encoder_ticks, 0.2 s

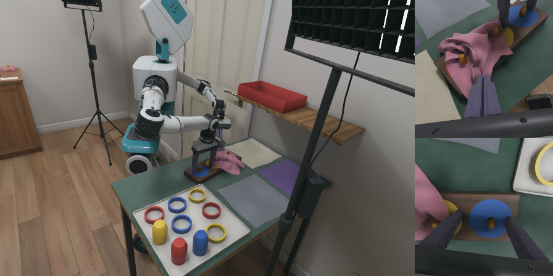R joints 99 92 -117 132 -97 76 100, 276 -352 43, -4 8 -100, -86 -51 0, 89. L joints 64 13 -86 96 72 -51 -9, 385 -167 44, 0 -65 -76, -100 -2 2, 2. Torso joints 334. Base. Camera 150 -1281 723, 13 87 -48, 99 -10 8
3176,3093,717,3551,942,2915,3182,89,2777,2201,1069,3142,2867,1473,1946,2,334,0,0,2048

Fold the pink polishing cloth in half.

3161,3096,699,3540,926,2888,3172,90,2792,2215,1065,3136,2870,1445,1938,0,333,0,0,2048
